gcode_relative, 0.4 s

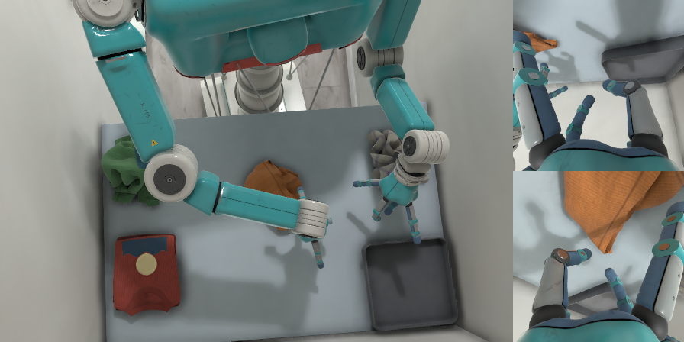R 489 21 875, 11 11 -99, -3 99 10, 32, tips 0 -23 123, 96 0 108, 0 23 123, -97 0 108. L 494 188 947, 55 -31 -77, -20 85 -48, 22, tips 0 17 123, 96 0 109, 0 -18 123, -96 0 109. Base. Camera 456 -111 1932, -13 3 -99, 22 98 0

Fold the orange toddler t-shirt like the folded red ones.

T1 G91 G1 X-5.2 Y1.2 Z-9.5 A-3.6 B2.8 C13.6 S32.5
